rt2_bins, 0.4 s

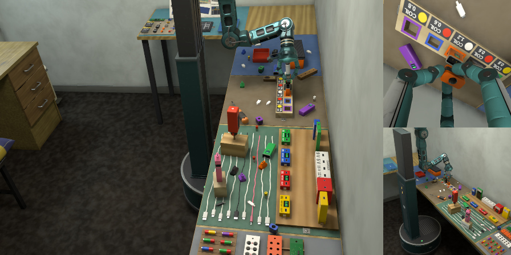R 365 -86 131, 8 -9 -99, 2 100 -9, 16, tips 0 -13 151, 15 9 152, -16 9 151. Base. Camera 312 -1774 1148, -21 77 -61, 98 18 -10

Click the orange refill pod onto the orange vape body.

0 127 128 115 133 131 128 253 128 128 128 128 129 128 128 128 128 128 128 128
